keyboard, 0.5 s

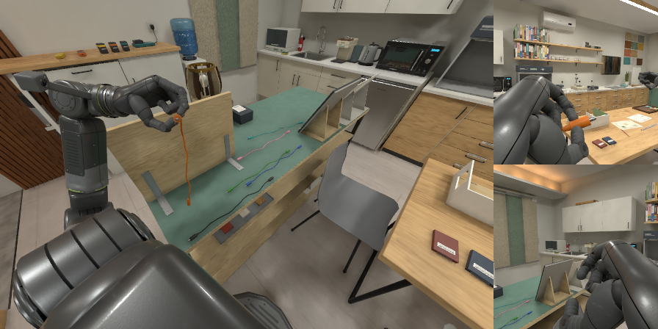R 497 156 50, -43 49 76, 44 -62 65, 15, tips 17 25 107, 17 68 108, 6 43 75, -10 40 66, -22 39 60. L -124 160 291, 76 49 -43, -64 61 -45, 1, tips 18 -35 106, 19 -56 108, 7 -45 61, -10 -43 55, -23 -42 50. Base. Head 35 44. Camera 609, 0 69 72, 100 0 0

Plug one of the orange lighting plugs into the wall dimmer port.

R> x1 L> d1 w1 x1 index -1 -1 1 little 1 0 1
